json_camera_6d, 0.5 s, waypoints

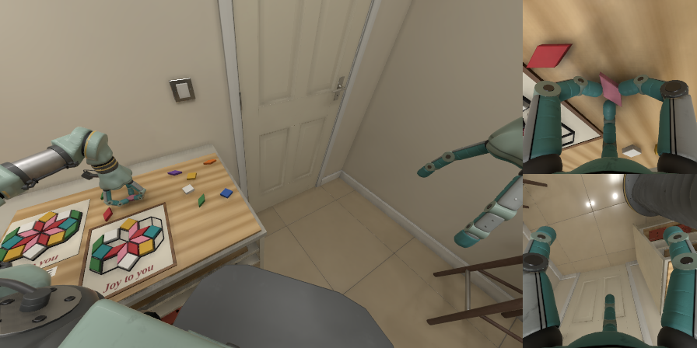R 338 49 279, 0 74 68, -96 -19 20, 142, tips 0 -82 147, 71 41 147, -71 41 147. L -475 91 641, 0 73 68, -47 -60 65, 23, tips 0 21 132, 16 -10 132, -16 -10 132. Base. Camera 523, 0 -73 -68
{"right": {"position": [0.338, 0.049, 0.279], "rotation": [-0.274, 0.651, -0.707, -0.962, -0.186, 0.202], "gripper": 0.142, "thumb": [0.000, -0.082, 0.147], "index": [0.071, 0.041, 0.147], "middle": [-0.071, 0.041, 0.147]}, "left": {"position": [-0.475, 0.091, 0.641], "rotation": [-0.882, 0.320, -0.346, -0.471, -0.598, 0.648], "gripper": 0.023, "thumb": [0.000, 0.021, 0.132], "index": [0.016, -0.010, 0.132], "middle": [-0.016, -0.010, 0.132]}, "base": [0.000, 0.000, 0.000]}

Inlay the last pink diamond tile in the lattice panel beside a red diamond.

{"right": {"position": [0.338, 0.049, 0.278], "rotation": [-0.274, 0.651, -0.708, -0.962, -0.187, 0.201], "gripper": 0.142, "thumb": [0.000, -0.082, 0.147], "index": [0.071, 0.041, 0.147], "middle": [-0.071, 0.041, 0.147]}, "left": {"position": [-0.459, 0.110, 0.575], "rotation": [-0.939, 0.235, -0.251, -0.344, -0.640, 0.687], "gripper": 0.008, "thumb": [0.000, 0.019, 0.131], "index": [0.014, -0.007, 0.131], "middle": [-0.015, -0.007, 0.131]}, "base": [0.000, 0.000, 0.000]}
